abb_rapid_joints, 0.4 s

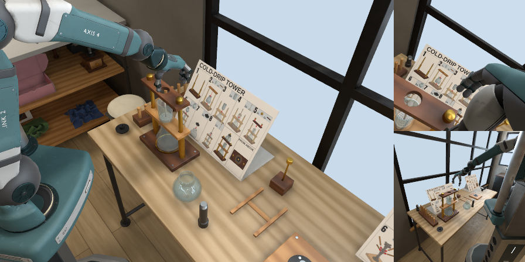R joints -59 8 118 15 18, 308 460 377, -12 15 -98, 71 70 2, 72, tips 15 3 124, 21 90 125, 4 90 125. Torso joints 677. Base. Camera 529 -365 993, -12 71 -70, 99 17 0
MoveAbsJ [-59.0,7.9,117.7,14.8,17.9], vmax, fine, tool0;
g_MoveTo 72.1;
Set_thumb [14.6,2.9,124.2];
Set_index [21.1,90.3,125.2];
Set_middle [3.8,89.8,124.9];
Set_torso [677.4];
Set_base [0.0,0.0,0.0];

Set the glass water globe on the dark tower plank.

MoveAbsJ [-48.8,3.4,127.4,11.2,7.4], vmax, fine, tool0;
g_MoveTo 71.8;
Set_thumb [14.6,3.0,124.2];
Set_index [21.0,90.6,124.9];
Set_middle [3.8,90.0,124.9];
